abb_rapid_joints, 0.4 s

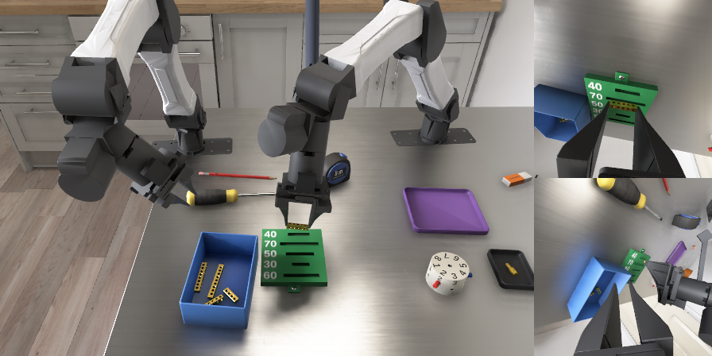R joints -9 25 79 85 51 -48, 390 -268 125, -2 65 -76, -59 61 53, 18. L joints 50 42 64 55 101 40, 383 -78 48, 36 -12 -93, 15 99 -7, 39. Camera 943 -164 595, -78 4 -62, 6 100 -1
T_ROB_R: MoveAbsJ [-8.9,25.0,78.8,84.8,50.6,-48.3], vmax, fine, tool0;
T_ROB_R: g_MoveTo 18.0;
T_ROB_L: MoveAbsJ [50.1,41.7,64.3,54.7,101.1,40.3], vmax, fine, tool0;
T_ROB_L: g_MoveTo 38.8;

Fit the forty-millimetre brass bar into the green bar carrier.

T_ROB_R: MoveAbsJ [-8.9,25.0,78.8,84.8,50.6,-48.6], vmax, fine, tool0;
T_ROB_L: MoveAbsJ [50.4,45.1,60.7,57.8,102.3,44.8], vmax, fine, tool0;
T_ROB_L: g_MoveTo 28.8;
